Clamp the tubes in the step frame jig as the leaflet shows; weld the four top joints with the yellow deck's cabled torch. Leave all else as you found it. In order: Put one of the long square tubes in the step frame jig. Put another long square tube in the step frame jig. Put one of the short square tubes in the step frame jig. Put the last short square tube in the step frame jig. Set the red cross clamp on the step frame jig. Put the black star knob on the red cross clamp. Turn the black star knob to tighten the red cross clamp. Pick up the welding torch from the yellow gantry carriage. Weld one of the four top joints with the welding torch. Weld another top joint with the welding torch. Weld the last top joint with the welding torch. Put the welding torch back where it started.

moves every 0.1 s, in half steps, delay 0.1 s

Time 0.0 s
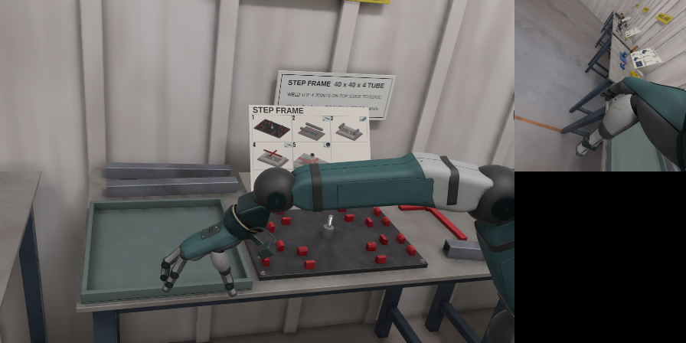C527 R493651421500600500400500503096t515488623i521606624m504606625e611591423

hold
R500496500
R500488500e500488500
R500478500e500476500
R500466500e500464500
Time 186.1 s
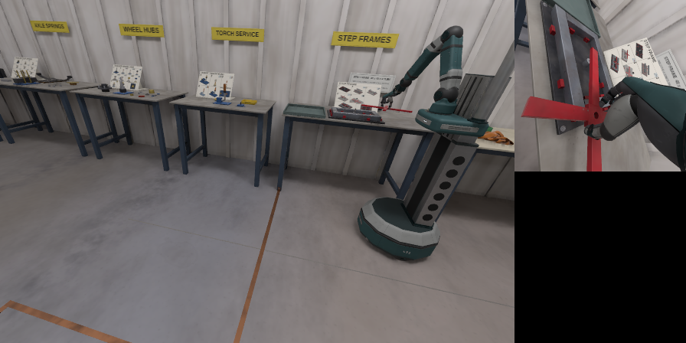C528 R774582707519598508457501590029t515516624i515575625m506545563e789460624

R500492500 B455499516
B460499513
B466499511
B472500509
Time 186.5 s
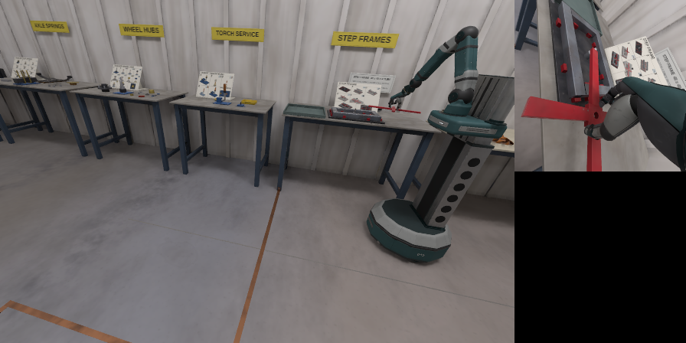C528 R786582702519598509454501589029t515516624i515575625m506545563e804460620

B479500506
B485500505
B492500504
hold
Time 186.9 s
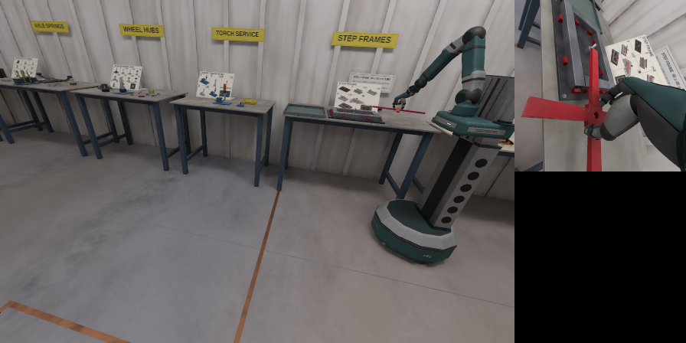C528 R792582700519598509452501588029t515516624i515575625m506545563e811460618

hold
Rt500530492i504471492
hold
hold
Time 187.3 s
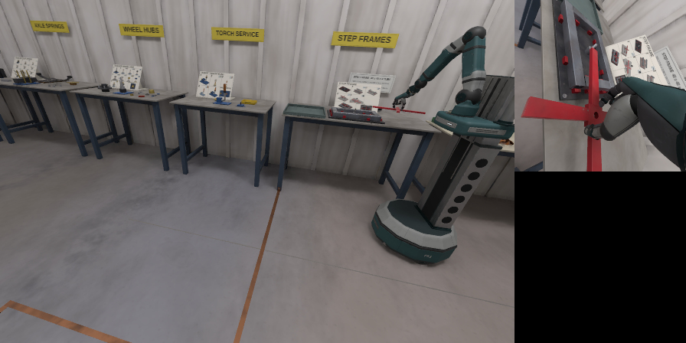C528 R791582700519598509452501588029t514517624i517575626m506545563e811460618

R481492512500496500500 B500500500
R462492528500494500500
R440492548502490501500
R425492562502488501500
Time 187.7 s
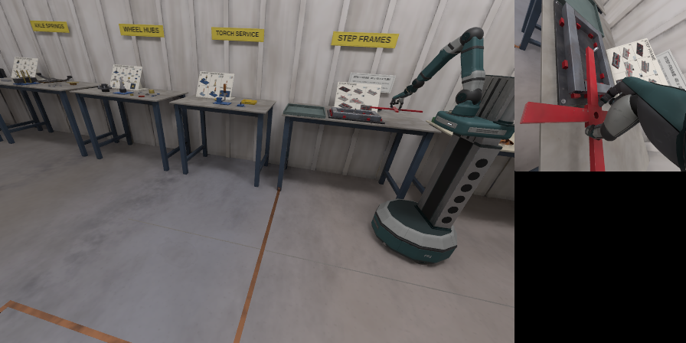C528 R782582708518598510448501585029t513517624i517575626m506545563e808462623

R413492569502488501500t503530492
R409492571502488501500
R408492570502488501500
R409490568503490502500
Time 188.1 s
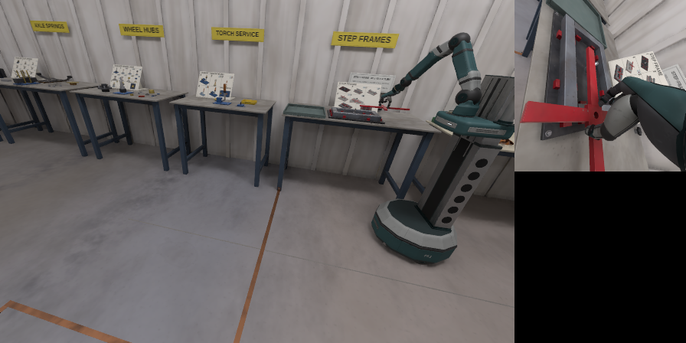C528 R766582721517598511441501581029t514517624i517575626m506545563e800470633

R409490568503490502500
R409490571503492502500
R409490571503492502500t504530492
R409490568503492502500
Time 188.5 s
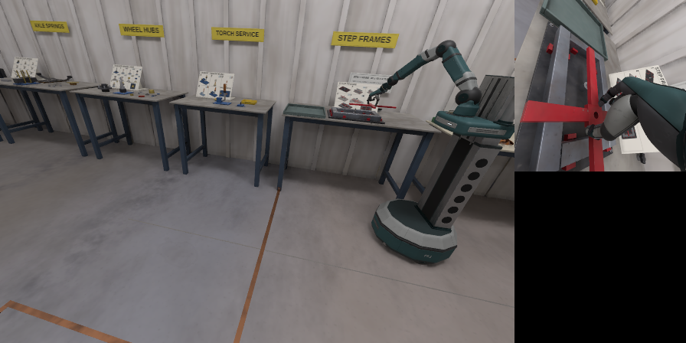C528 R748582736515598513436500577029t514517624i517575626m506545563e792480643

R412490568503494502500
R415490565502494504500
R432490554
R449488537503496502500
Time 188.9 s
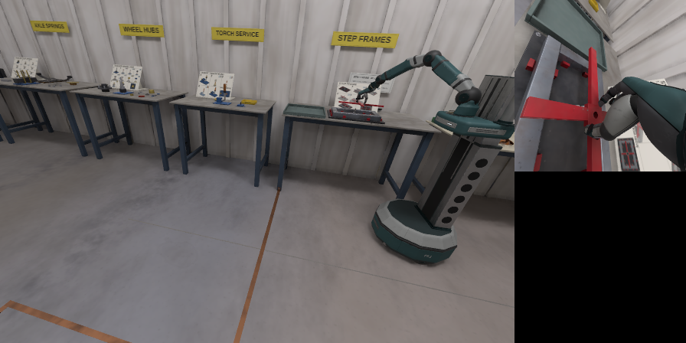C528 R731583750514598514433499574029t516517624i517575626m506545563e784494652

R473486517
R491488504
hold
hold
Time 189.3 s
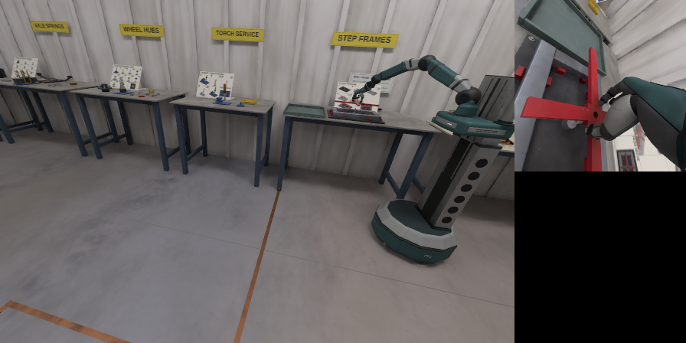C528 R727582752513598515432498573029t516517624i517575626m506545563e782498653

R504506500
R508524502501498498500
R508534502501498498500
R503528502
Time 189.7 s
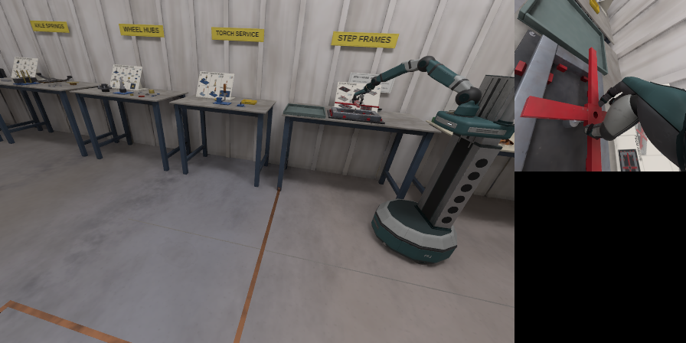C528 R728589753514598516431498573029t516517624i517575626m506545563e782500655

R501514498
hold
hold
hold
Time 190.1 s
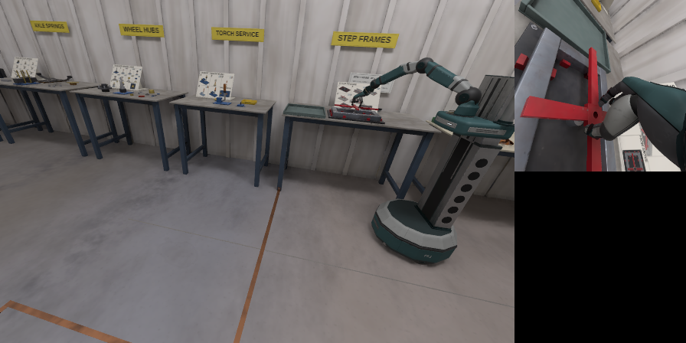C528 R728591753514598516431498573029t516517624i517575626m506545563e781502655

R502492497
R502494497501498498500
R500498496
R499502497
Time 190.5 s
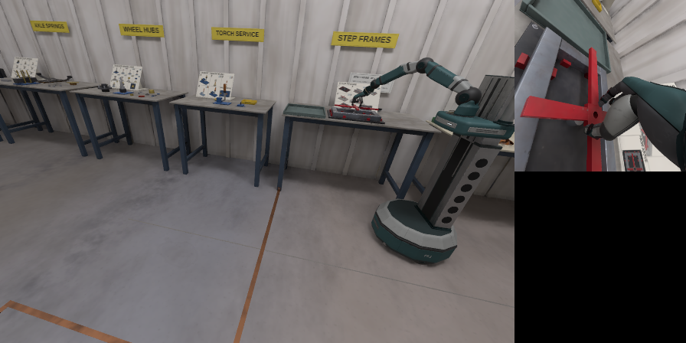C528 R728592753514598517431498572029t516517624i517575626m506545563e781502655

R499504497
R501502498
R502502497
R502502497500500500500
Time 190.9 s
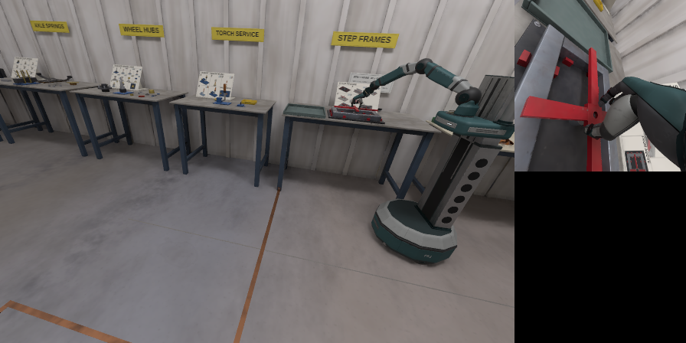C528 R728594753514598516431498572029t516517624i517575626m506545563e781503656

R501502498
R501504498
R499504497
R499502497
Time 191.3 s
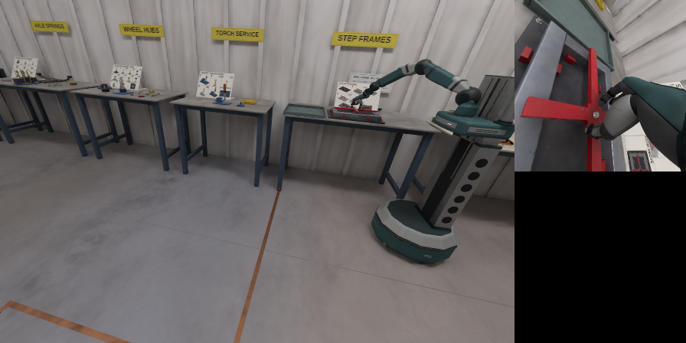C528 R728597753514598516431498572029t516517624i517575626m506545563e781504657

R501502498
R501502498
R501502498
hold
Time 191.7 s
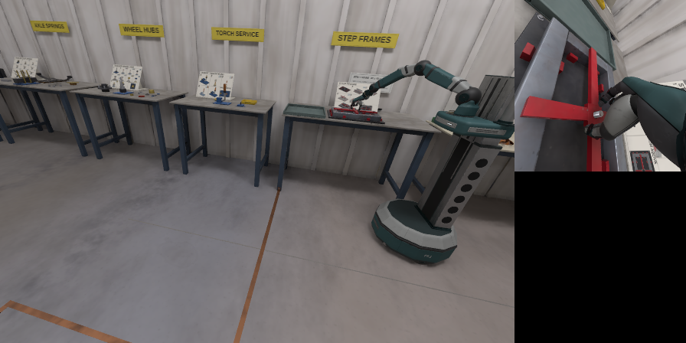C528 R728599753514598516431498572029t516517624i517575626m506545563e780506657

hold
Rt501524495i501476494
Rt500509499i500491499
R501476498t500499500i500501500
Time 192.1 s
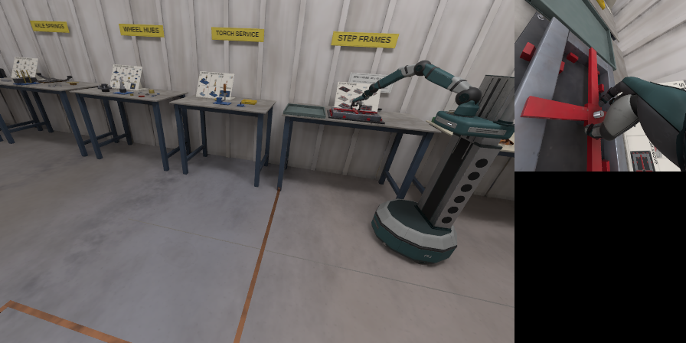C528 R728599753514598516431498572029t516516625i516575626m506545563e780506657

R501452498t501497500i501503500
R501434498t500496500i501505500
R501436498499502502500t500491500i500510500m500499504
R509452501499512509500t499493500i499507500m500498507
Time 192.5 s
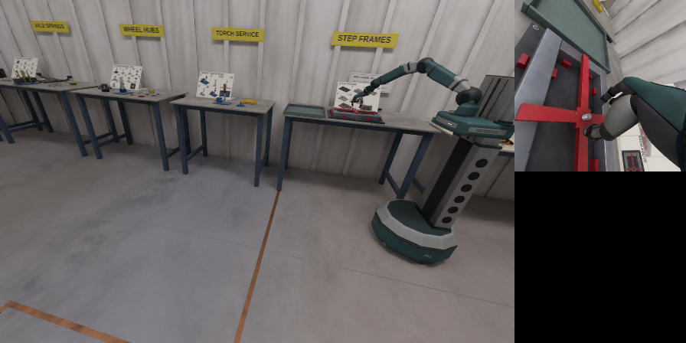C528 R728586753513598517432497573039t516510625i517583626m506544565e782500654

R521472501498524518500t499496500m500498508
R525488501497530524500t499499500m500500506
R524496503499530525500i499501500m500500504
R524500503499530525500t500501500
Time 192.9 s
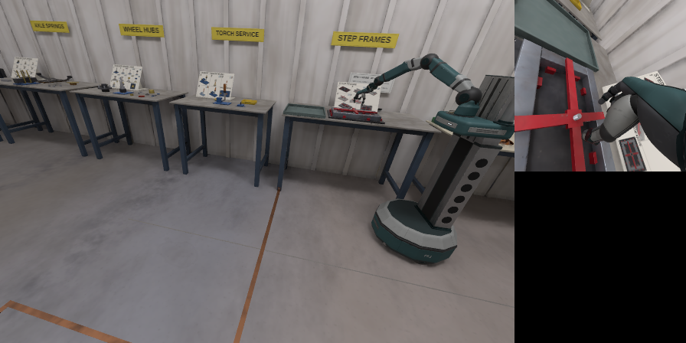C528 R732583753501599514447489584042t515507625i516585626m506543573e785494653

R524498503498530527500
R525498501498528527500m500500501
R525498501499528528500
R525500501499528528500
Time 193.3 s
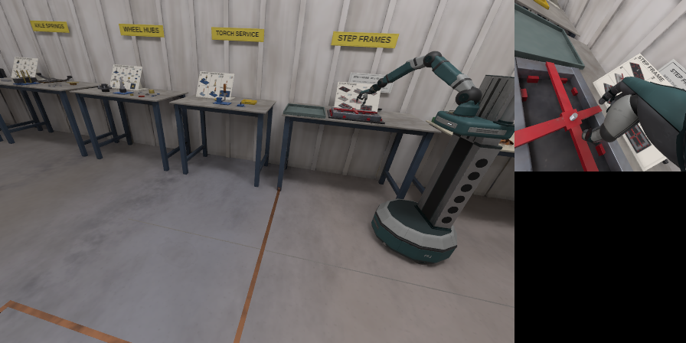C528 R736583753485598514469482593041t515508625i515585626m506543574e788491652

R525500501499528528500
R524500503499526528500
R525500501499526528500
R525502501498526529500
